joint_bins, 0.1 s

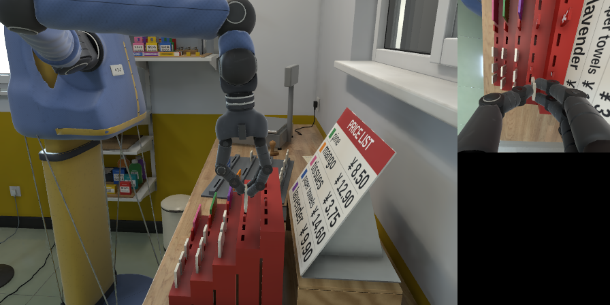R joints 118 61 -123 82 -80 14 95, 792 -647 258, 6 3 -100, 97 23 7, 0, tips 0 -11 176, 15 11 178, -15 11 177. Torso joints 832. Base. Camera 950 -1421 586, -23 92 -30, 97 24 -1

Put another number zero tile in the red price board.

127 129 126 124 130 128 125 1 128 128 128 128 128 128 128 128 128 128 128 128 128
